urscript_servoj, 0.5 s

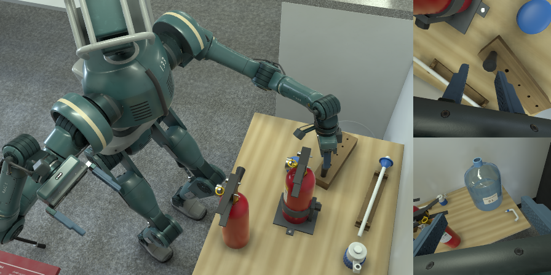R joints 0 72 66 136 90 -93 -152, 335 -381 487, 89 10 -44, 10 -99 -2, 110. L joints 53 26 -32 76 -134 100 -120, 591 238 145, 19 -11 -98, -58 79 -20, 40. Torso joints 348. Base. Camera 860 -541 1321, -43 43 -80, 78 62 -9
servoj([-0.0078, 1.2496, 1.1550, 2.3723, 1.5754, -1.6312, -2.6563]) # right
rq_move(0) # right
servoj([0.9234, 0.4529, -0.5578, 1.3213, -2.3369, 1.7536, -2.0999]) # left
rq_move(163) # left
set_torso([0.348])
set_base([0.000, 0.000, 0.0000])

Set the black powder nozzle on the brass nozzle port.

servoj([1.0671, 0.3835, -0.7228, 1.0376, -2.3224, 1.8149, -2.2270]) # left
